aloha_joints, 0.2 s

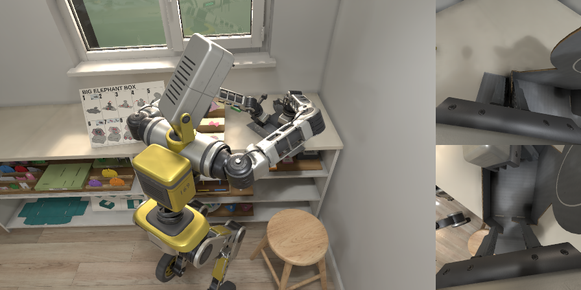R joints 103 25 -121 67 -62 67 -53, 559 -159 65, 1 14 -99, 100 -7 0, 48. L joints 93 0 -122 58 -105 39 54, 648 -23 26, 60 -16 -78, -34 -94 -7, 14. Torso joints 284. Base. Camera -441 -517 923, 59 45 -67, 57 -82 -5
[1.623, 0.004, -2.130, 1.007, -1.837, 0.679, 0.938, 0.13, 1.799, 0.436, -2.109, 1.166, -1.074, 1.177, -0.930, 0.43, 0.284, 0.000, 0.000, 0.000]

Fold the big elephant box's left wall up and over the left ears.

[1.622, 0.009, -2.116, 0.996, -1.797, 0.696, 0.890, 0.11, 1.793, 0.433, -2.111, 1.162, -1.074, 1.176, -0.932, 0.44, 0.283, 0.000, 0.000, 0.000]
